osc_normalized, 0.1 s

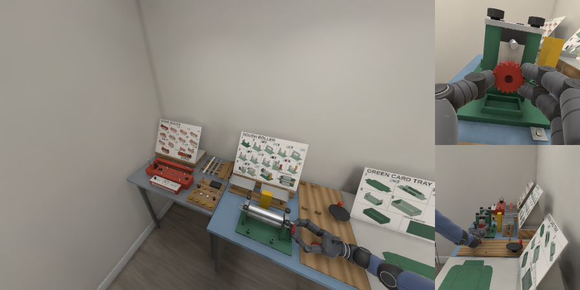R 620 -168 78, 1 100 0, 99 -1 10, 31, tips 0 -28 176, 15 27 177, -15 25 178. Base. Camera 136 29 829, 75 35 -56, 42 -91 -1

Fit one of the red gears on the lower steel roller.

[-0.001, 0.020, 0.002, 0.000, 0.000, 0.000, 0.78, 0.000, 0.000, 0.000, 0.000, 0.000, 0.000, 0.000, 0.000, 0.000, 0.000, 0.000, 0.000]
